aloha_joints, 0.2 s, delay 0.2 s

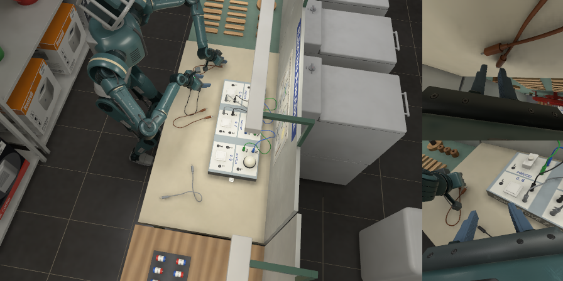R joints 62 40 -79 122 -146 53 45, 468 -9 162, 57 56 -60, 70 -71 0, 60. L joints 89 31 -128 97 -138 77 -48, 538 270 35, 51 50 -70, -71 71 -1, 23. Torso joints 407. Base. Camera 642 -1106 1572, -5 47 -88, 99 16 3
[1.561, 0.547, -2.232, 1.685, -2.414, 1.345, -0.835, 0.21, 1.085, 0.702, -1.372, 2.129, -2.551, 0.923, 0.781, 0.54, 0.407, 0.000, 0.000, 0.000]

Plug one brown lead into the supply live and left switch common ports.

[1.553, 0.545, -2.233, 1.678, -2.417, 1.340, -0.831, 0.21, 1.083, 0.705, -1.372, 2.132, -2.553, 0.922, 0.781, 0.54, 0.407, 0.000, 0.000, 0.000]
